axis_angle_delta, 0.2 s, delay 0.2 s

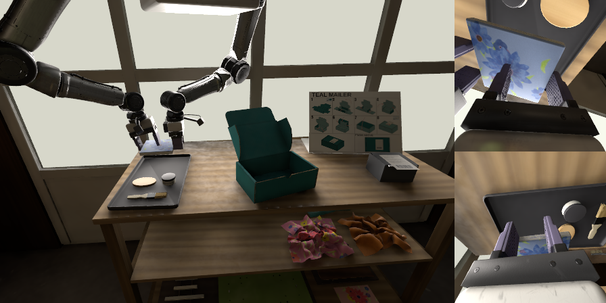R 136 72 119, 1 -2 -100, -92 40 -1, 45. L 178 179 128, -9 -21 -97, 38 90 -22, 62. Base. Camera -698 315 480, 79 -44 -43, -50 -87 -2

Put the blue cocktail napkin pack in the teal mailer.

right position: -9.6 -1.7 0.4; rotation: 0.06 0.04 1.00 7.1; gripper: 4.5
left position: -11.0 -2.1 0.5; rotation: -0.18 0.08 0.98 7.2; gripper: 6.0
base: 0.0 0.0 0.0
